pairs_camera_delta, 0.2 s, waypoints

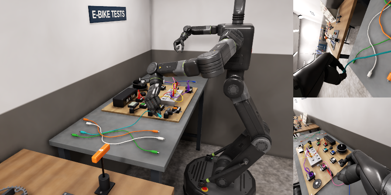R 279 -396 1905, 11 96 -24, -99 8 -13, 11, tips 15 29 124, 15 65 125, 6 43 74, -10 40 66, -22 39 60. L 53 74 1074, 41 91 -1, 62 -27 74, 0, tips 15 -37 124, 16 -58 126, 7 -45 63, -10 -43 56, -22 -41 51. Base. Camera 1421, -2 -94 -35

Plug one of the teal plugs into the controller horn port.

R: position x=+0 y=+0 z=+0 grip=-1 thumb thumb_x=+0 thumb_y=+0 thumb_z=+0 index index_x=+0 index_y=+0 index_z=+0 middle middle_x=+0 middle_y=+0 middle_z=+0 ring ring_x=+0 ring_y=+0 ring_z=+0 little little_x=+0 little_y=+0 little_z=+0 | L: position x=-8 y=-61 z=+39 rotation rx=+8.6 ry=+5.8 rz=+11.0 grip=+1 thumb thumb_x=+4 thumb_y=-29 thumb_z=-14 index index_x=+6 index_y=+30 index_z=-15 middle middle_x=+0 middle_y=+0 middle_z=+0 ring ring_x=+0 ring_y=+0 ring_z=+0 little little_x=+1 little_y=+1 little_z=+1 | base forward=+0 left=+0 turn_left=+0.0
